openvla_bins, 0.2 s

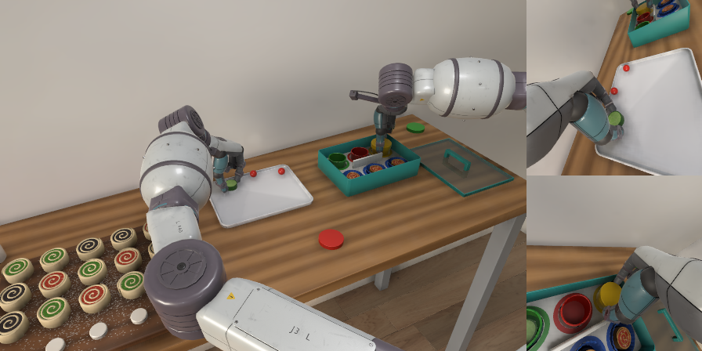R 357 -107 1178, 5 82 58, 38 -55 74, 35, tips 22 21 154, 21 97 155, 9 54 91. L -93 17 1110, 5 81 58, -60 49 -63, 18, tips 22 -32 153, 23 -86 155, 9 -55 85. Camera 676, -5 -81 -58

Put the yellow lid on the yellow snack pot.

128 125 127 128 128 128 70 128 128 128 128 128 128 128 128 127 128 128 128 128 128 128 6 128 128 128 128 128 128 128 128 128
